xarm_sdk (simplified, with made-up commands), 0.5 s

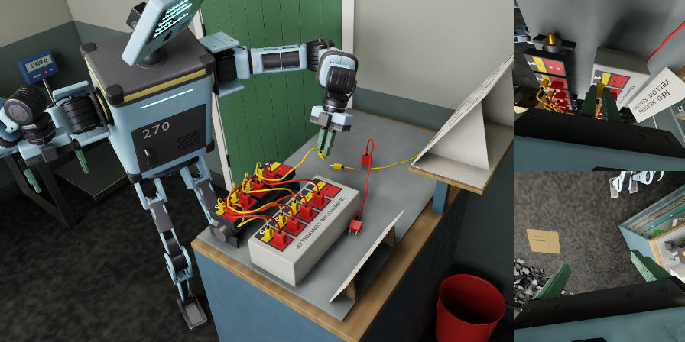R 321 -367 310, 0 0 -100, 0 100 0, 110. L 522 309 189, 13 -41 -90, 96 30 0, 12. Base. Camera 1362 -342 936, -71 36 -60, 52 85 -11
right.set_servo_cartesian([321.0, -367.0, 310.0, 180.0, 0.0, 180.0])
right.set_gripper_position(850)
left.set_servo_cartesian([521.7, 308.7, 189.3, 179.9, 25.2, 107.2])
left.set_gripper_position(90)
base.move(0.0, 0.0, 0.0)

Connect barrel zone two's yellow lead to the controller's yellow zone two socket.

right.set_servo_cartesian([321.1, -367.1, 310.1, 180.0, 0.1, 180.0])
left.set_servo_cartesian([563.6, 228.3, 181.5, 179.5, 51.7, 108.4])
left.set_gripper_position(0)
base.move(0.2, 0.0, 0.0)
